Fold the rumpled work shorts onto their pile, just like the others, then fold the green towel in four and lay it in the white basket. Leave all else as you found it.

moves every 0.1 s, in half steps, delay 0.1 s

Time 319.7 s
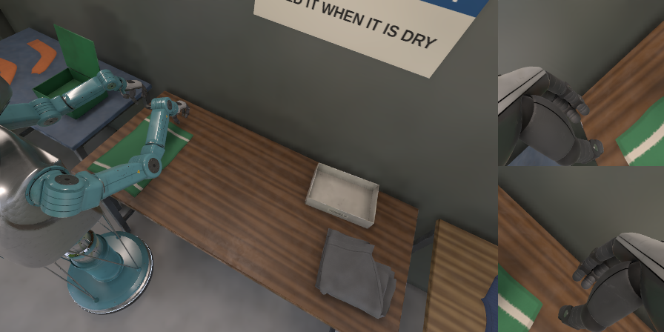C554 R439749494504600508546491588036t515521624i521572625m504572625e422716395 L383750524505600508452510413036t515478624i521428625m504428625e309716456

hold
hold
hold
R502506501 L500506500
R500516500e495522502 L500516500e506522496
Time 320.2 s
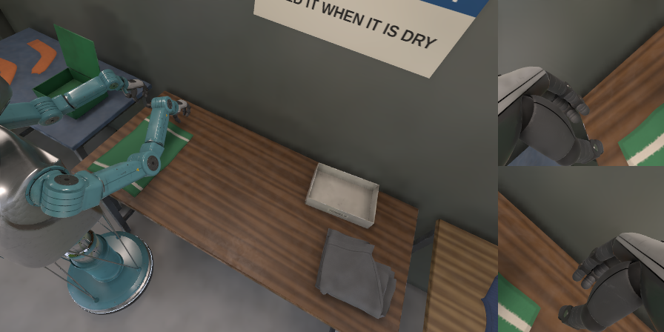C554 R439750495505599509547490588036t515521624i521572625m504572625e421715397 L384750525505599509453511412036t515478624i521428625m504428625e312714456

R500532500e492546503 L500532500e509544495
R500548500e492560503 L500548500e509560495
R501556503e492560503 L502558501e509560495
R500552500e494556504 L501552498e508556497
R500544500e497554503 L500542500500500500500e505552498
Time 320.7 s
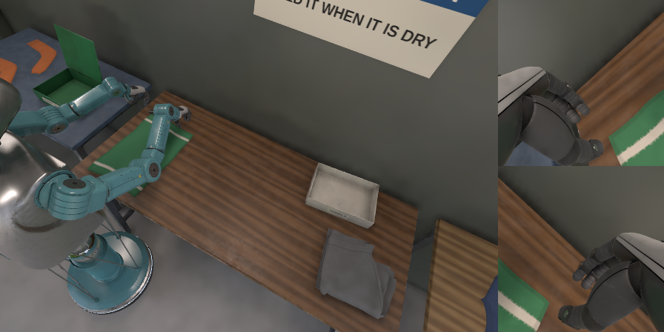C554 R439761495505599509547490588036t515521624i521572625m504572625e420725397 L384761525505599509453510412036t515478624i521428625m504428625e313725455

R500538500e498552504 L499538502e506552501
R498542499e498554504 L500544500e504554500
R500540500e498552504 L501540498e504552502
R500540500e496552505 L500538500e504552500
R500538500e496552505 L500538500e506552501
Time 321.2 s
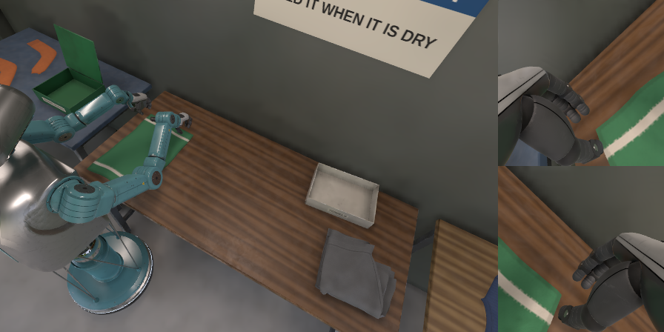C554 R439771495505599509547489588036t515521624i521572625m504572625e419739398 L384771525505599509453510412036t515478624i521428625m504428625e314739454

R500532500e495552507 L500532500e506552501
R500518500e497546507 L500518500e508546501
Re496524505 Le507526499
R500498500 L500498500
hold
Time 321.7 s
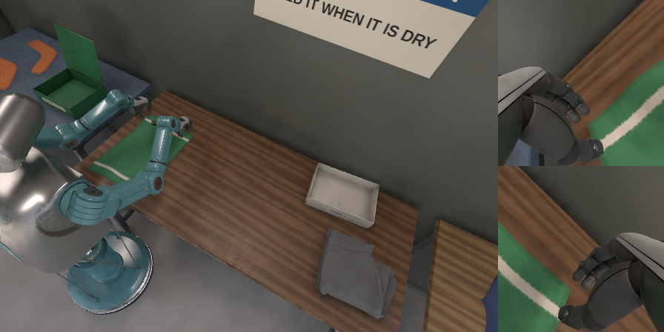C554 R439777495505599509547490588036t515521624i521572625m504572625e418751399 L384777525505599509453510412036t515478624i521428625m504428625e316751454

hold
hold
R507518520494500504500e511472520 L510520517494500504500e507474520
R516532539489500506500e512442542 L517534536489500506500e523446534
R521536544488500508500e509428550 L516536544489498506500
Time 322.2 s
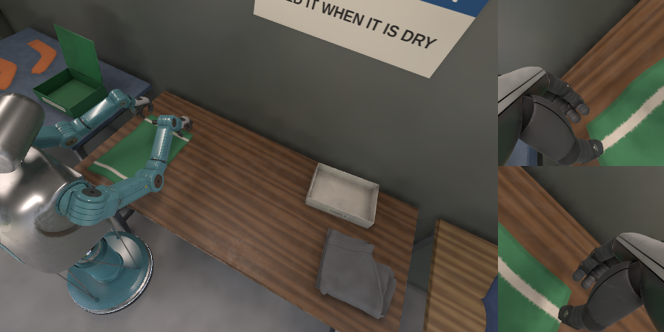C554 R441780499503600505547494588036t515521624i521572625m504572625e419745404 L385780528502600505453506412036t515478624i521428625m504428625e318745458

R515532537489500506500e502426546 L514530534490500504500
R513526530491500505500e492416549 L512524527491500505500
R509522519e486434538 L507524518494500504500e530438515
R504522506e490466519 L503524508e514468508
R500524500500500500500e492484509 L498524504e503490503
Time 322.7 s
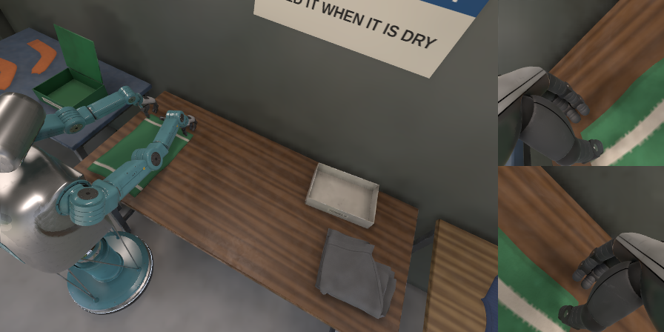C554 R443786505499600498547502588036t515521624i521572625m504572625e418729413 L388786534499600498453498412036t515478624i521428625m504428625e326732462

R500524500 L500524500
R502516501 L499516502
hold
R500502500
hold
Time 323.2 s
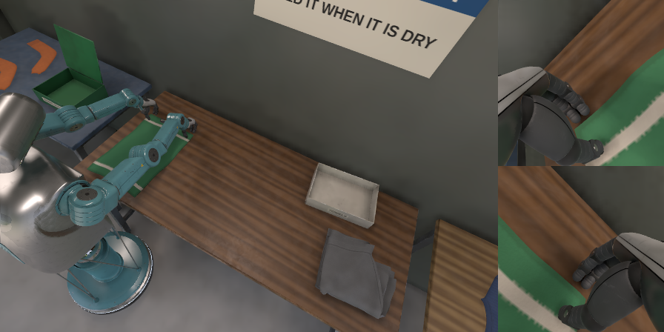C554 R443790505499600498547502588035t515522624i521572625m504572625e416726415 L387790534499600498453498412036t515479624i521428625m504428625e327730462

hold
Ri500501500 L501504498t500499500
R499504497t501508499i500497500m500498500 L499504497t501492499i500504500m500502500
Rt500502500i500499500 Lt501498500i500501500
R497502497t500504500i500496500m500495500 L499502497t501496500i500504500m500504500
R497502497t500503500i500496500e514514488 L499504497i500504500m500504500
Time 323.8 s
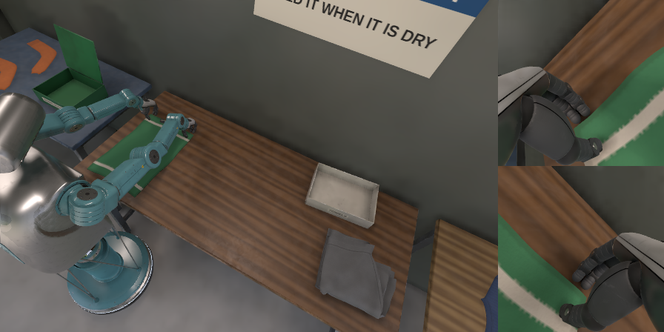C554 R443790504499600498547502588031t515524624i521571625m504571625e417729414 L387790534499600498453498412031t515475624i521430625m504429625e326731462

R500504496m500495500e515510489 L497504497t501488497i499508498m500504499
R500504496t501503500i500496500e509508493 L497504497t503473491i499517495m500508497
R499504497i500496500m500495500e507512494 L497504497t505463484i499523491m501512495
R499504497t500502500e505512493 Lt504471487
R497504497t500502500i500496500m500496500e505510493 L499500497i500516494m500508498
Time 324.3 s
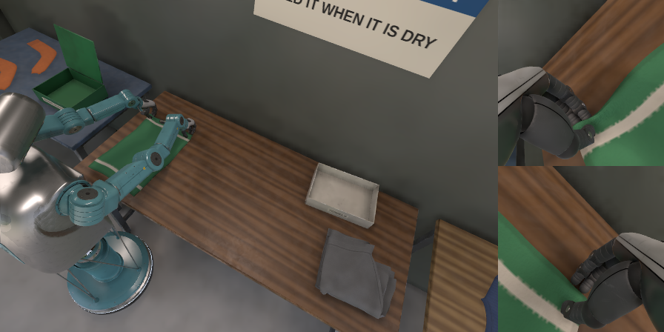C554 R443790503499600498547502588021t515528624i521565625m504564625e420731412 L387791533499600498453498412002t516457620i521442622m504440622e324735461

R498504495t500502500i500496500 L499500497t503478489i499517494
Rt500502501i500496500m500496500 L497502497t503477488i499519493m500508498
R499504497t500502501i500496500 Lt503475487i498520491m501508497
R498504495t500502501i500496500m500496500 L497502497t503474487i499521491m501509497
Rt500504500i500496500 Lt503474486i500522491
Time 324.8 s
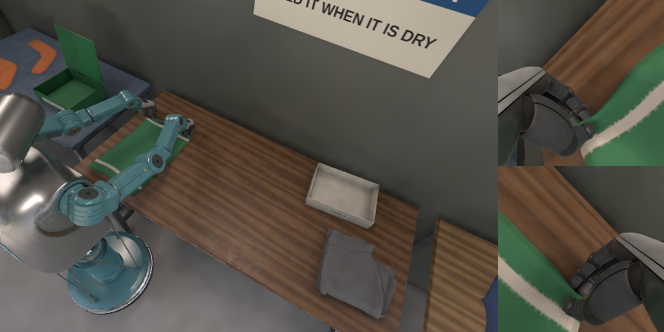C554 R442790503499600498547502588013t515532624i521560625m504559625e421733410 L386790532499600499453498412000t516457620i520442624m504442623e323736461

R500506496t500504500i500496500m500495500 L497502497t504473486m500509497e490506504
R499506497t500504500i500495500m500495500 L500502496t502472485i496522490m500510496
R499506497t500504500i500495500m500495500 L497504497i501523489m500509496
Rt500504500i500495500m500495500 Lt505471484i503524489m501509496
R501506498t500505500i500494499m500494499 Lm501510496
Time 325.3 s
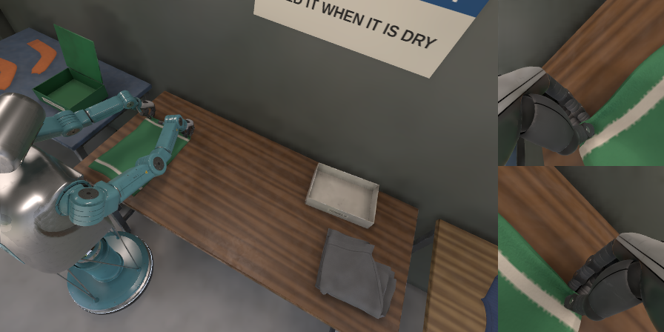C554 R441790502499600499547502588003t515536624i521555626m504554626e422735409 L386790531499600499453498412000t516457621i519442624m504444623e321737462

Rt501501500i500493499m500493499
Rt501509498i499493498m500495498 Li499525488
Rt503525490i498483493m501490495 Lt503470484
Rt505538481i497475487m502486491 Lm500509496
Rt505542477i495473485m502484490
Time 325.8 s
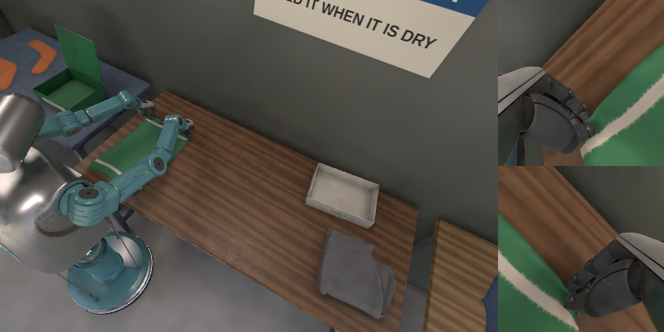C554 R441790502499600499547502588000t516537625i525550626m504551626e422735409 L386790531499600499453498412000t518457622i521442625m504446623e321738462

Ri493475486 Lt503470483i499526488
Ri496474486m503487493
R502492496501502498500m502487492 L499490497503500499500
R499468493506502496500i496474485 L496466494506500496500m501509495
R496446490509500495500i497473485 L493446491509500495500t503469482i499527487
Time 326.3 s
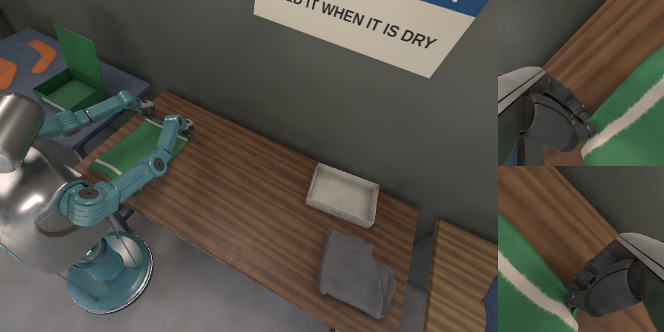C554 R441789501499600499547502588000t515539625i521550626m503549625e422736408 L386790531499600499453499412000t517457622i520442625m503446623e320739462

R495436487508500497500 L494436489508500497500
R493438486506500496500m501486492 L493438486505500498500
R492440483506500496500 L491440485505500498500m501509496
R491454485 L491454485503500497500
R495476491 L495476491
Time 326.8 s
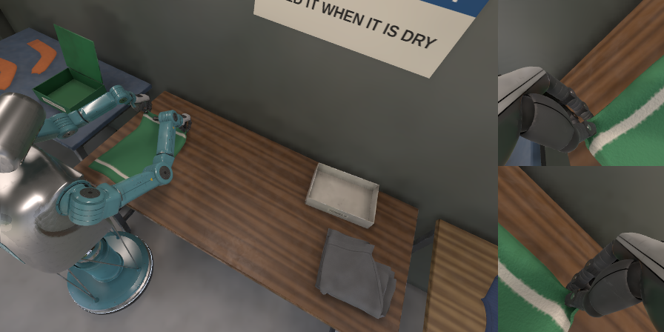C554 R440774498503600506548493588000t515539624i521550626m504549625e429740402 L384774528503600506453506412000t518457622i522442625m503448623e313743462

hold
Lt502468482
hold
hold
Li497527487m502508496
R498492495503500499500 L498492495503500499500
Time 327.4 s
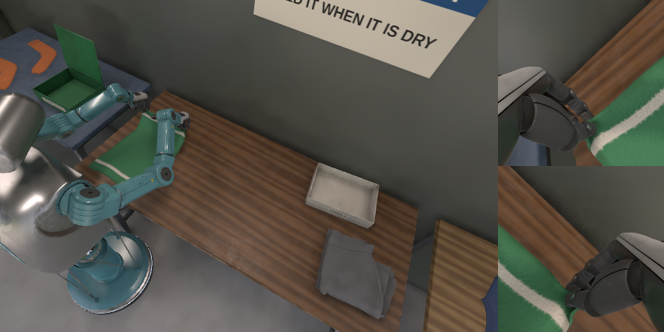C554 R439771497503600506548493588000t515539624i521550626m504549625e429740401 L383771527503600506453507412000t518457622i522442626m503449623e312743463

R491478485505500498500 L491478485505500498500
R488468477506500496500 L485468478506500496500t502467481i497528486e472508505
R487464475506500496500 L484466476506500496500e468504508
R486464477506500496500 L486466477505500498500
R486466477505500498500 L486464477505500498500m500509495
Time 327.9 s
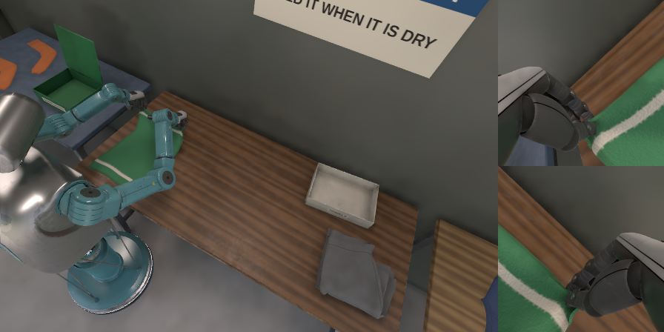C554 R437765493506599510547488587000t515539624i521550626m504549625e432742398 L381766523506599511453512412000t518457623i522442626m505449623e306745463

R484464471506500496500 L484464471506500496500
R478464465509500495500 L480466465509500495500
R476466459509500495500 L476466459510500496500
R475464457509500495500 L475464457510500496500
R482472466508500497500 L482472466506500496500
